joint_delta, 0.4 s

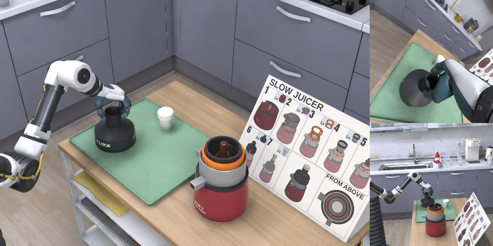R joints 39 -6 95 -23 -97 21, 580 -242 119, 0 0 -100, 88 -48 0, 44, tips 15 18 124, 21 77 126, 3 77 126, -13 69 121, -27 71 109. Torso joints 309. Base. Camera -437 -956 1049, 71 32 -62, 41 -91 0

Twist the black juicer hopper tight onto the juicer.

R579638512671423450486t503537489i499477495m501486497r500500500l500500500 B500500500
